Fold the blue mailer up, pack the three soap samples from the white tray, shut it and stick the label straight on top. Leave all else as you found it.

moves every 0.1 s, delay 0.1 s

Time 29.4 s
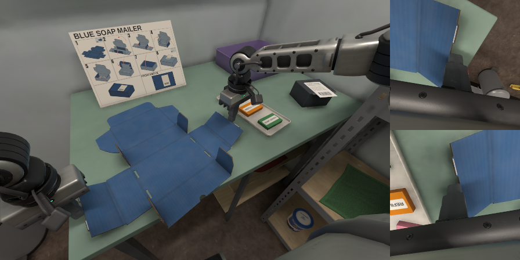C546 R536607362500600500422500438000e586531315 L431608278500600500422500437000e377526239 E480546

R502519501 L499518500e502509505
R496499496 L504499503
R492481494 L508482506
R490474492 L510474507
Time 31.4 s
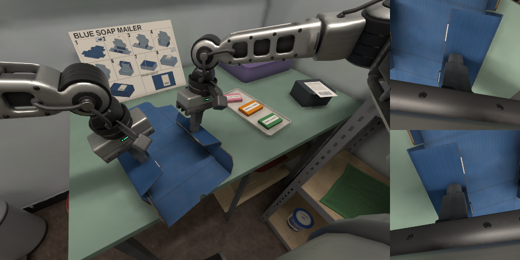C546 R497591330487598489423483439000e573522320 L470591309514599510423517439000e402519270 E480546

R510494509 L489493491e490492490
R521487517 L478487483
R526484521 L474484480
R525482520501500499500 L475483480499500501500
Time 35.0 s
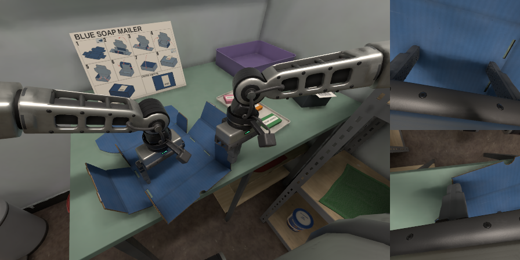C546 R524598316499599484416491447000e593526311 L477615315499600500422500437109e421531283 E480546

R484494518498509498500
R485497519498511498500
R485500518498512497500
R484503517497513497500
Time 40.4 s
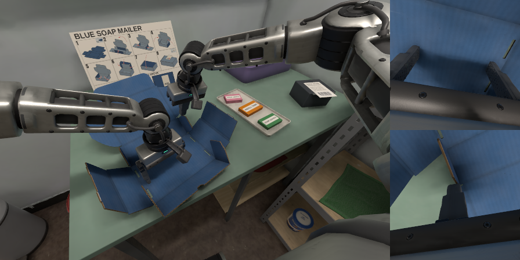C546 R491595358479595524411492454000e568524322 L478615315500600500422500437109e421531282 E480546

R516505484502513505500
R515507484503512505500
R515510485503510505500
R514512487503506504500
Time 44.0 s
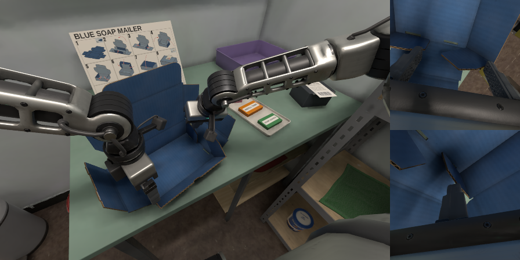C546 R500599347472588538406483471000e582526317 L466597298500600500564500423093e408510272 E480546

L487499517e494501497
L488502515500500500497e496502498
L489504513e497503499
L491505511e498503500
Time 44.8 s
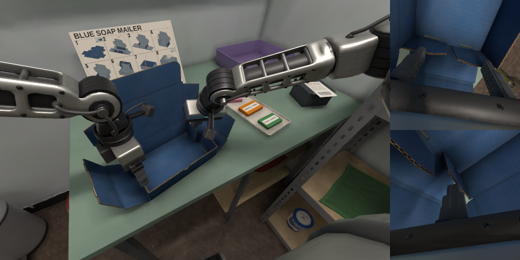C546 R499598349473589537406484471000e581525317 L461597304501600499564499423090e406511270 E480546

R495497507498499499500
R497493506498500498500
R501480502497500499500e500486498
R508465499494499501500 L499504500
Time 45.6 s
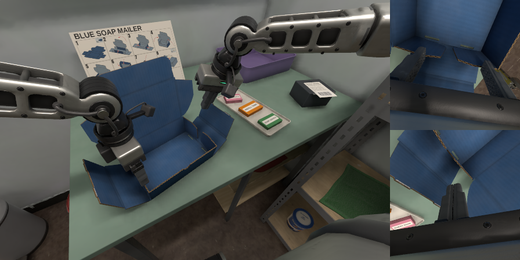C546 R512578351466594504409468475004e592521311 L461598305501600500564500423090e405511271 E480546

R542501525475496507500
R537512529479497506500
R523529521482497505500
R506545507484497504500
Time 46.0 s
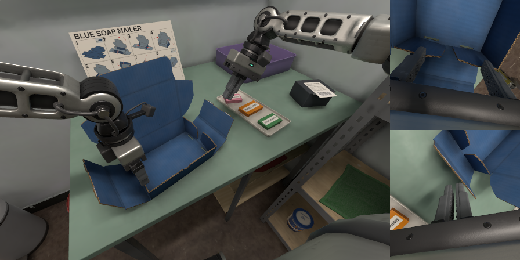C546 R528585361457585469415450484006e588528314 L461598305501600500564499423090e406511271 E480546

R498539499489498502500
R498518499
hold
hold
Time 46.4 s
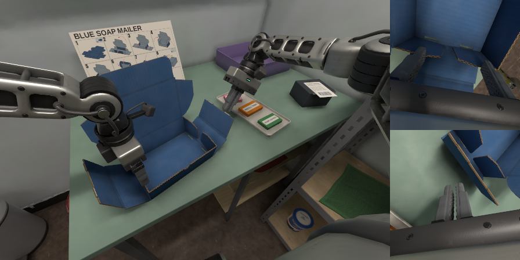C546 R527592360456582463415448486006e583534317 L461598305501600500564499423090e406511271 E480546

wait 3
R499500501
hold
hold
R486510492500501500500 L498513499500500501495
R473518484e500502500
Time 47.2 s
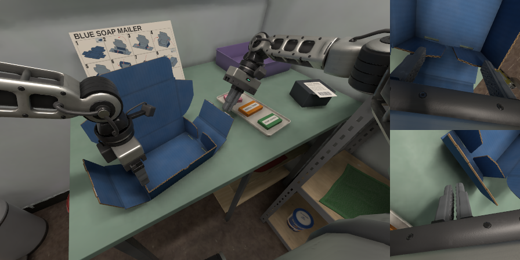C546 R525593359456582464415449487006e583534317 L461598305501600500564499423086e406512271 E480546

R471513481502498501500e500498501 L498513500500500501493
R474502483505493501500e501495500
R478495484509489501500 L498511500500500501495
R479492485511487500506
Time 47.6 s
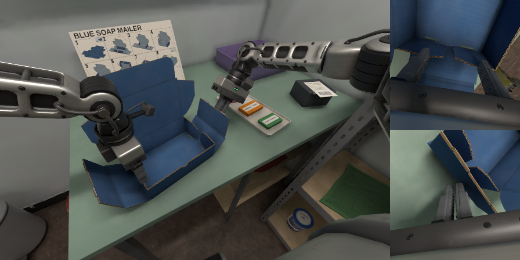C546 R515596351458584465417449478006e583532317 L461598305501600500564499423072e406512271 E480546

R481493486511486499500 L498510499
R482496487511486499514
R484499488510486499500
R486502489509486499527
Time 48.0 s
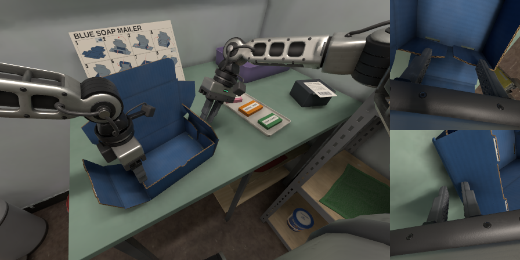C546 R507593345465589472424456453022e582529318 L461598305501600500564500423072e406512271 E480546

R490507492506491498500
R493511496503497497494
R493512495
R492512494501500499494
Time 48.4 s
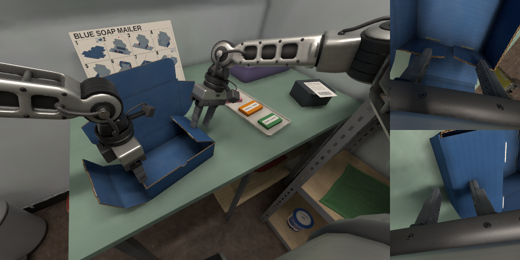C546 R503596342471593476428462442043e579529319 L461598305501600500564500423072e406512271 E480546

R494515495
R497518498500500499496
R499518500503500496500e492500503
R501518501506500492500
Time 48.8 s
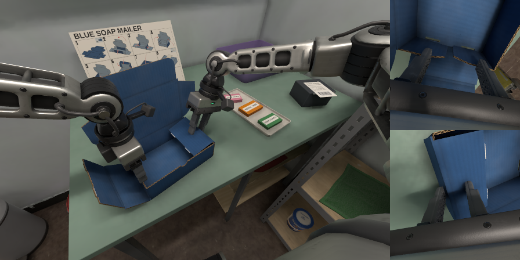C546 R501601340472593478428464441033e577531320 L461598305501600500564500423072e406512271 E480546

R500515501508500488500
R500514501510501486500
R501514501512501485500
R501514501512500485500
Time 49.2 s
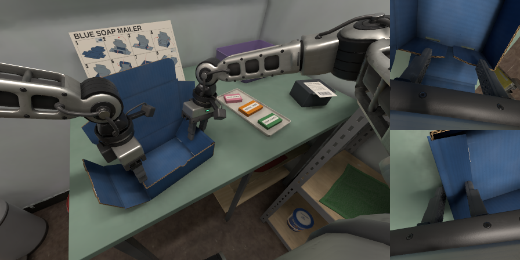C546 R501606340488599491423485438033e569527322 L461598305501600500564500423072e406512271 E480546

R501513502512500485500
R502511503511500486494
R502507503 L498510499
R501504502500500499494
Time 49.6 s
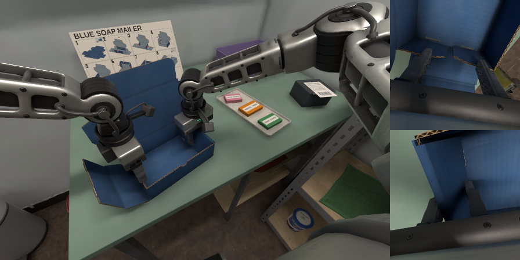C546 R501610341508599507423510438032e561525323 L461598306501600500564500423072e406512271 E480546

R502503502499500501504
R502503502498500502504
R503502503497500503504
R503500503497500503504
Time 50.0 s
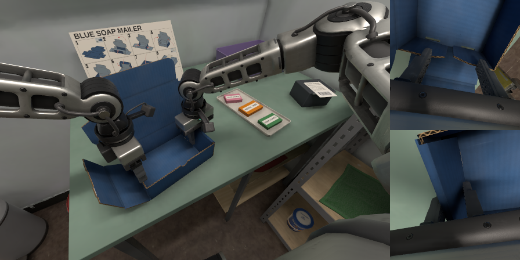C546 R502610341504600504422505437025e564526323 L461598306501600500564500423072e406512271 E480546

R502500503498500502504
R502501503500500500504
R502501503501501499504
R502501503501501499504
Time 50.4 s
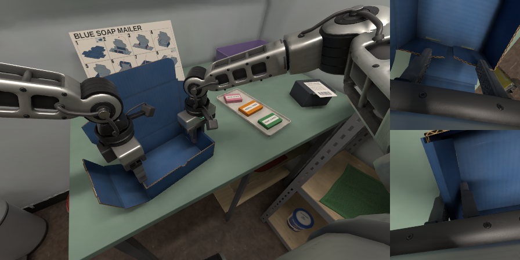C546 R502610341500600501422501437018e565526323 L461598305501600500564500423072e406512271 E480546

R502501502501500499504
R501501502500500499504
R501501502500500499504
R501501502500500500504
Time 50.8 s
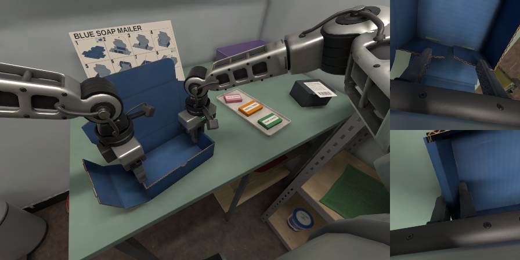C546 R502610342500600500422500437013e566526322 L461598305500600500564500423072e406512271 E480546

R501501501499500500504
R500502501499500500504
R500505501
R499509500500500500504
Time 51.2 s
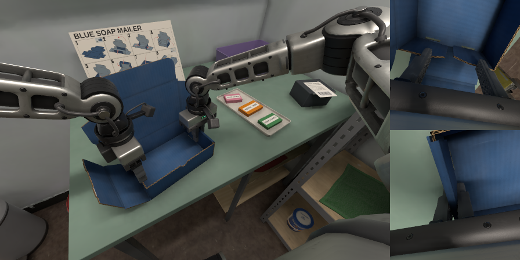C546 R503610342500600500422500437009e566526323 L461598306500600500564500423072e406512271 E480546

R499513500
R500517500e497505501
R500520500499500500500
R500524500
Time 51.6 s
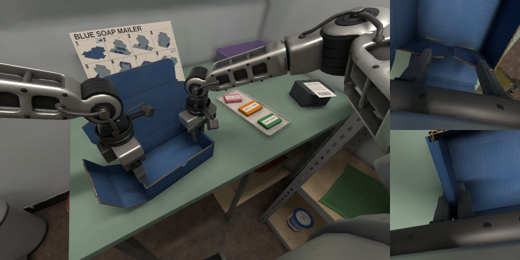C546 R503610343500600501422501438009e565526323 L461599306501600501564500424073e406512272 E480546

R500525500
hold
hold
hold
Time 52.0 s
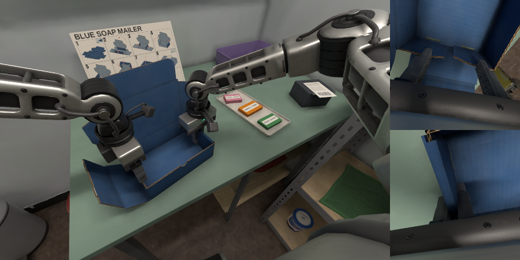C546 R502613343499600501422500437010e565528323 L461598306501600500564500424072e406512271 E480546

L499507499
L498492497501503501500
L497476495503507500494
L493467495507516499500
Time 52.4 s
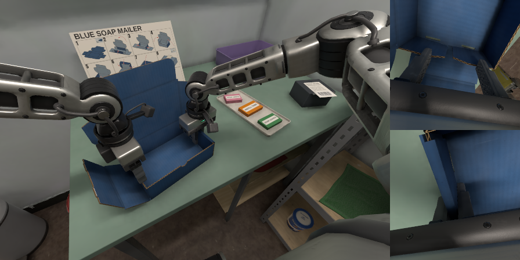C546 R502613342499600501422500437010e565528323 L460593304500600502561502420066e404509268 E480546

L488471494510524499494
L485475494512528499500
L484477494513529499494
L484479493513529499500
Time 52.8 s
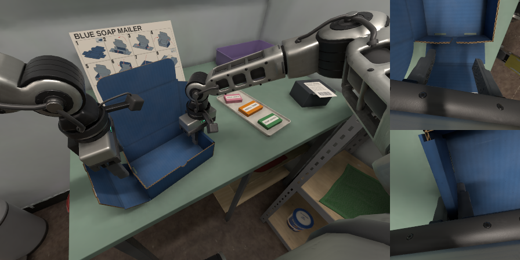C546 R502614342499600501422500437009e565528323 L455583301505598517531514406054e392505255 E480546

L483482492512528499494
L481488490512528499500e473510456
L478495486512529500494e472517450
L475503482512529500500e473527444
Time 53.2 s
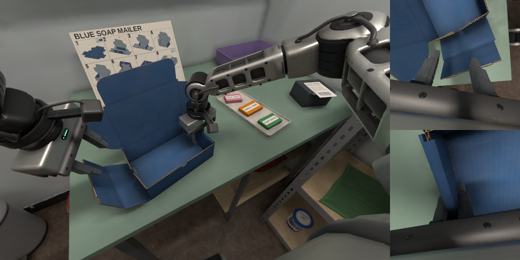C546 R502613342499600501422500437009e565528323 L447576297517594531490533406042e380509236 E480546

L473509480512529499494e477533438
L474513480512529499500
L477518482512529499494
L490531492511527499500
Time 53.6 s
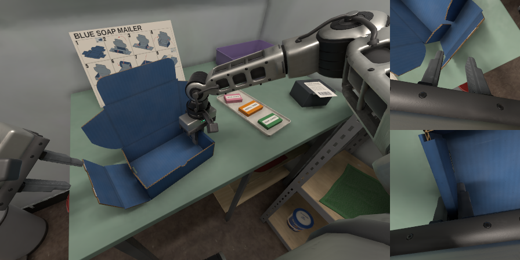C546 R502613342499600501422500437009e565528323 L435580287536586537450551430030e373524210 E480546

L502541503510524500494
L504530506506515501500
L501511503502505501494
hold
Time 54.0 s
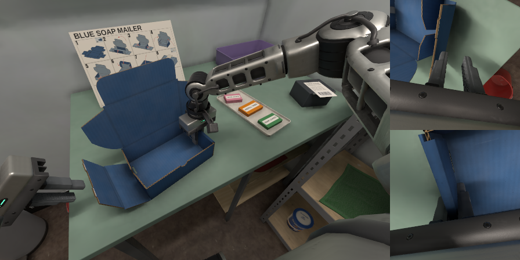C546 R502613342499600501422500437009e565528323 L436592288545582536436557448018e372528210 E480546

L500500501500500500494
hold
L500501501500500500496
hold
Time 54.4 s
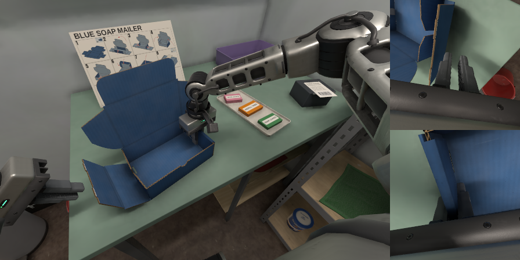C546 R502613342499600501422500437009e565528323 L436592288544582536436557449007e372528210 E480546

L502502503
L512509511
L523515520e504492545
L528510524498500501500
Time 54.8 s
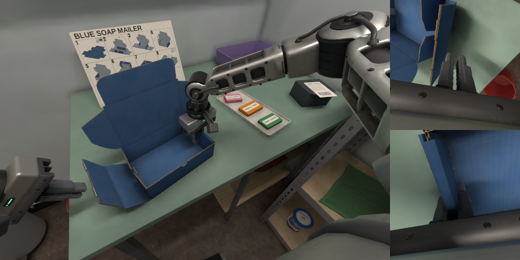C546 R502613342499600501422500437009e565528323 L441595292544582536436557449007e373527220 E480546

L528499524497500503504
L528493524495500506500
L527492523493500509520
L523497520493500509500
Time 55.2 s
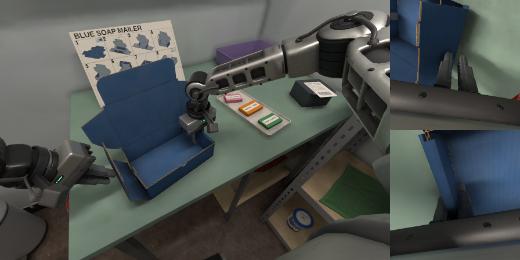C546 R502613342499600501422500437009e565528323 L452594300539587531432550446025e380520243 E480546

L518503516494500507519
L512509511496500505500
L508512507498500503494e511498517
L508511507499500501500
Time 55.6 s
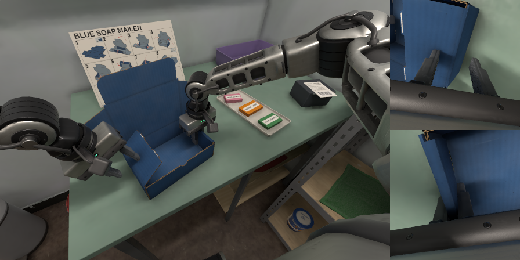C546 R502613342499600501422500437009e565528323 L458595306529592524428538442049e388518255 E480546

L509510508
L505514506499500500494
L501516503498500502500
L498517500496500505496
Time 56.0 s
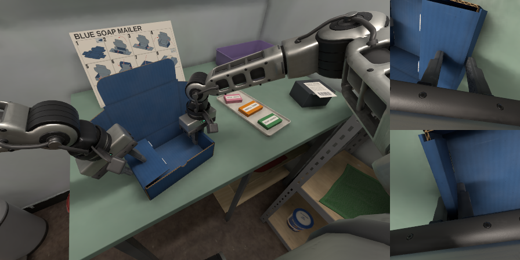C546 R502614342499600501422500437009e565528323 L461601308528593523428536441037e391520260 E480546

L498516500493500508500
L499516501490500511500
L500515501489500514500
L499514500488500515500
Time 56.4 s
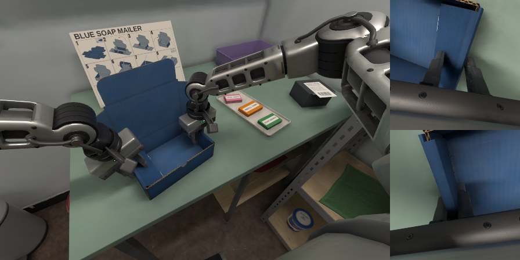C546 R502614342499600501422500437009e565528323 L461606308514598511423518438034e399520268 E480546

L499514499488500514500
L498513499488500514500
L498511499489500513493
L498506499
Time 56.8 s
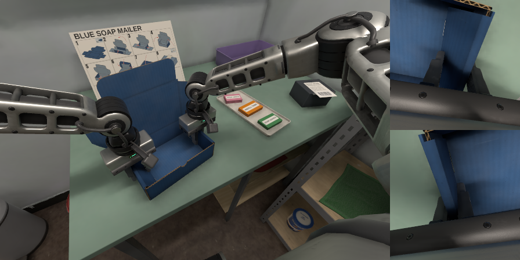C546 R503614343499600501422500437009e565528323 L461610308493600495423491437031e411521277 E480546

L499504500499500501500
L498503499501500499500e498497498
L497502499501500498494
L496501498502500497500
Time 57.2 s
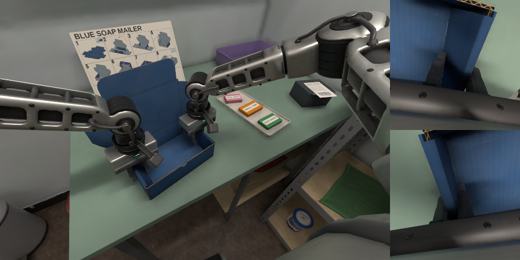C546 R502613342499600501422500437009e565528323 L460610308495600497422494437026e410520276 E480546

L496500498502500497494
L497500499501500498500
L497500499499500500494
hold
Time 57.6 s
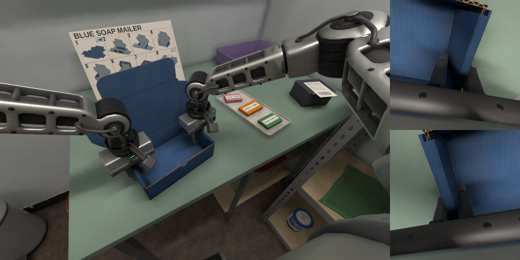C546 R502613342499600501422500437009e565528323 L460610307500600500422500437020e407520274 E480546

L498501499499500501494
hold
hold
L498501499499500501494
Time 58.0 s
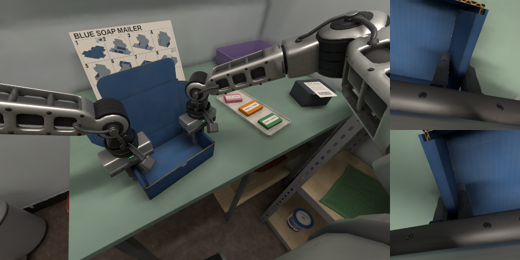C546 R502613342499600501422500437009e565528323 L460609307500600500422500437017e406519274 E480546

L498501499499500500500
L499501500500500499500
L499502500500500499495
L499505500499500500495
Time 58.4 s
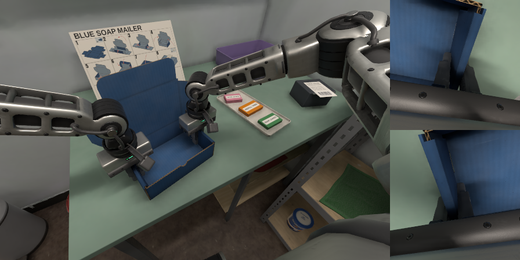C546 R502613342499600501422500437009e565528323 L459609307501600501422501437013e405520273 E480546

L499509500499500501504
L499513500
L499517500499500500504
L500519501499500500504
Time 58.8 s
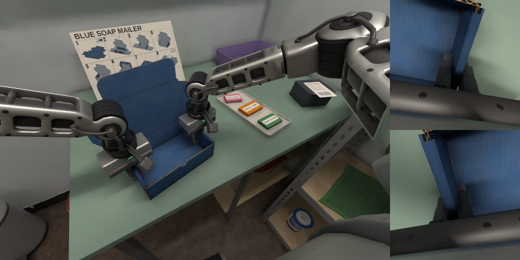C546 R502613343499600501422500437009e565528323 L459611307500600501422500438010e406521274 E480546

L501517501500500500504
L501513501
hold
hold
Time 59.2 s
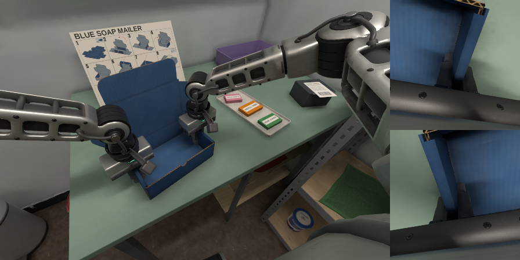C546 R502613343500600501422500437009e565528323 L459613307499600500422499438009e407522275 E480546

hold
R501506499499500499510 L501506501500500499510
R501502499499500499515 L501502502500500499515
R499495500 L501495503
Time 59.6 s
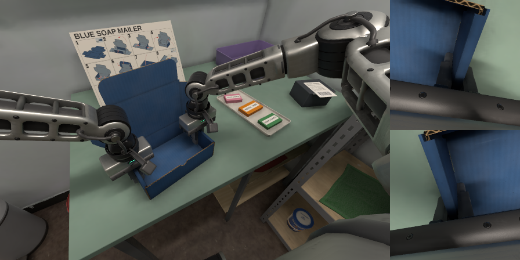C546 R503614342501600500422501437024e565528322 L459614306499600500422499437024e407522274 E480546

R499487500 L501486501
R500477500 L500477500
R500468501 L500468500
R500463501 L499463500e496478491
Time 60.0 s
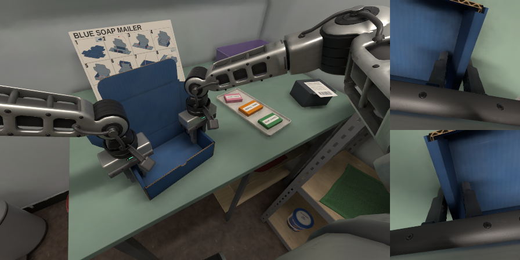C546 R503604342500600500422500438024e567523321 L459604307500600500422500437024e405517272 E480546

R501465500500500500487e505481496 L500465500499500500487e497479492
R501478500 L500478500
R500493500 L500493500500499500500
hold
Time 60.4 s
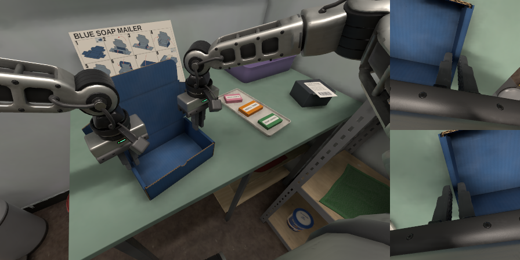C546 R503595342500600501422500437011e568519321 L459595307500600500422500437011e404512270 E480546

R499500501500500500489 L500501501500500500489
L500500500
R500501500
R500505500 L500504500
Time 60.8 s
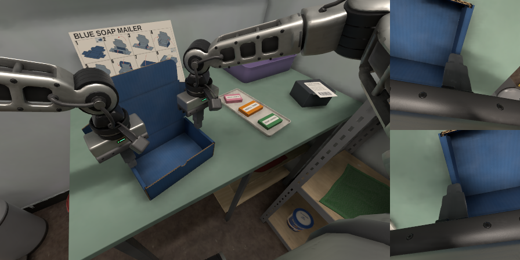C546 R503595342500600500422500437000e568519320 L459595307500600500422500437000e404512269 E480546

R500508500 L500508500
R500510500 L500511500
R500508500 L500509500
R501501500 L499500499
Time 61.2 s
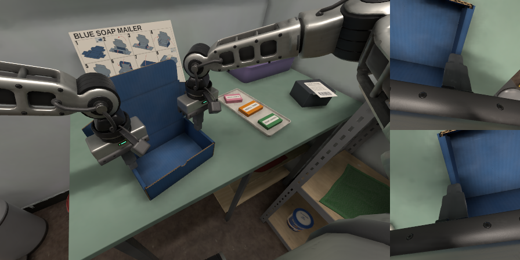C546 R503597342500600501422500437000e568520321 L459597307500600500422500437000e404513270 E480546

R502492501499500500500 L498492499
R503484502 L498484499
R506480503500501500500 L497479496500498499500
R525486508500509500500 L490480487501486497500
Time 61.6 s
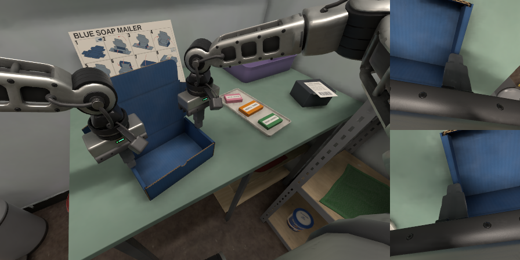C546 R504593343500600500422500438000e570518320 L459592306500600500422500437000e403510268 E480546

R545492515500519500510 L482481478502472494500e473486468
R555497520500527500500e539499485 L479481473502466492500e469486459
R556499523500531500519e535501484 L479480472502465492500
R551500522500533500500e530504485 L478481472502466493500
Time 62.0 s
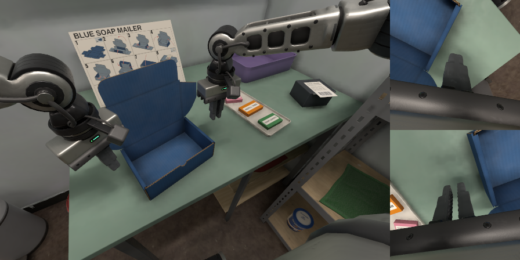C546 R523589350500600500407500464025e585517314 L451584297508600505454508412000e390505251 E480546

R547501518500533499521e524504487 L480483475502468493500
R544500516500534499500 L488490484500480495500
R542501515500534500516 L496497495
R542503514500533500500 L500500500499499501500
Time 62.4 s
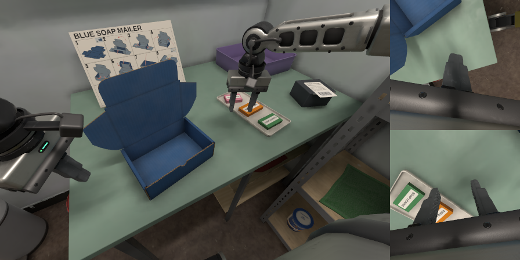C546 R545589358500600500402500521067e595520308 L445578288514598511490512401000e383504238 E480546

R543504513500533500508 L500500501500500501500
R543505513500534500500
R543509514500534499500
R544511515500533499500
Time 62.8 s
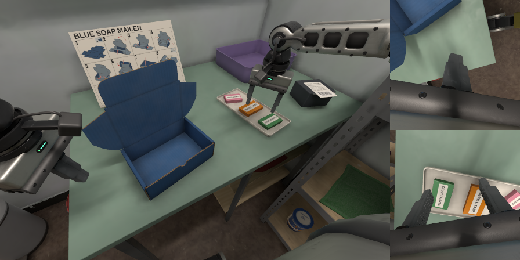C546 R562591363500600500421500561075e601523304 L444578288514598511490512401000e383504238 E480546

R542511514500531500500
R526507508500519500500
R509503502
R500500500501501499500
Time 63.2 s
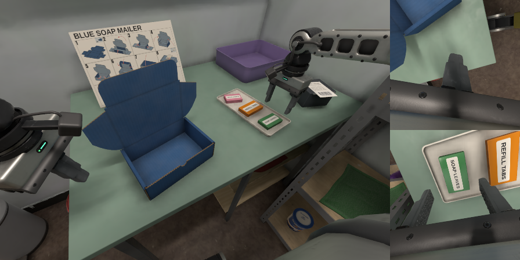C546 R576595367500600499448500585075e603525302 L444578288514598511490512401000e383504238 E480546

hold
hold
hold
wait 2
R500499499
